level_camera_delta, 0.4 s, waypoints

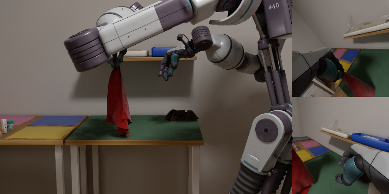R 85 176 1943, -45 89 4, -33 -21 92, 33, tips 22 31 153, 30 84 155, 6 84 154. L -132 112 1848, -12 98 15, 76 19 -62, 0, tips 22 -48 154, 30 -67 156, 6 -60 154. Base. Camera 1202, 0 14 99, 100 1 0

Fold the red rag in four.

R508530488486510518501t500500500i500500500m500500500 L488486513489484498500t501478492i499515494m500505497 B500500500
